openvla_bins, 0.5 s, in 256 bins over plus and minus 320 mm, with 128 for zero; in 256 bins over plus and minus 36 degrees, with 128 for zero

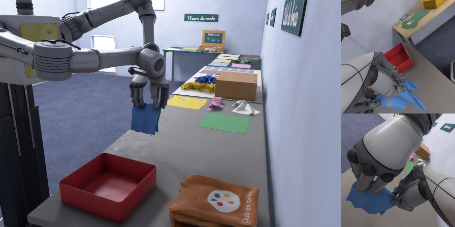R -56 -34 1173, -3 94 34, 32 -31 90, 0, tips 17 39 135, 25 55 136, 5 53 136, -11 51 132. L -145 -44 1191, -3 95 31, 32 -29 90, 0, tips 16 -38 135, 26 -53 135, 6 -54 136, -11 -51 132. Base. Camera 586, 3 -94 -33

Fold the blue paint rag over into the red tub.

119 141 105 128 128 128 0 128 128 128 128 128 128 128 128 128 128 128 128 119 141 105 128 128 129 0 128 128 128 128 128 128 128 128 128 128 128 128 128 128 128
